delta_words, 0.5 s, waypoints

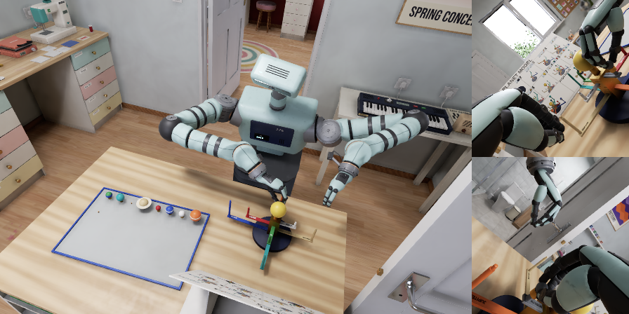R 197 759 627, 29 92 -28, 73 -40 -56, 5, tips 13 33 103, 20 51 105, 5 51 105. L 356 736 609, -19 94 -28, 52 34 78, 0, tips 13 -35 104, 20 -42 105, 5 -41 105. Base. Camera 888, 4 67 74, 100 -7 0

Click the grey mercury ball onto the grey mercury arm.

R left 1 down 13 away 1 tipaway 0 close 5t504520490i497482492m499485492 L right 0 open 1t500497499i499502499m500502499 B500500500
